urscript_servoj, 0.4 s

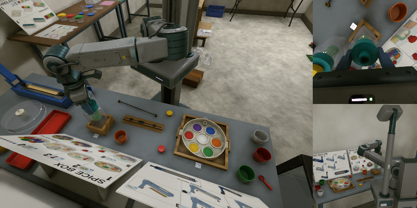R joints -58 74 -91 103 -105 -88 161, 561 70 165, 0 1 -100, 44 90 1, 58. Torso joints 539. Base. Camera 652 541 626, -47 -43 -77, -64 76 -4
servoj([-1.0108, 1.2972, -1.5917, 1.7967, -1.8349, -1.5320, 2.8097])
rq_move(120)
set_torso([0.539])
set_base([0.000, 0.000, 0.0000])

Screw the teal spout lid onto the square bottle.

servoj([-1.0122, 1.2966, -1.5899, 1.8012, -1.8268, -1.5259, 2.8098])
rq_move(80)
